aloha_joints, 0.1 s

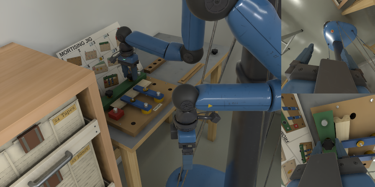R joints 22 -6 111 0 -106 101, 374 -337 883, 0 0 -100, -83 55 0, 46. L joints 0 -51 145 0 -94 0, 139 216 925, 0 0 -100, 0 -100 0, 94. Torso joints 756. Base. Camera 180 807 1596, 11 -81 -58, -99 -6 -11
[0.008, -0.897, 2.530, 0.000, -1.634, -0.008, 1.00, 0.390, -0.099, 1.943, -0.002, -1.842, 1.766, 0.49, 0.756, 0.000, 0.000, 0.000]

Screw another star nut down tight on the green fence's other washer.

[0.009, -0.897, 2.530, 0.000, -1.634, -0.009, 1.00, 0.390, -0.096, 1.939, -0.003, -1.845, 1.265, 0.49, 0.756, 0.000, 0.000, 0.000]
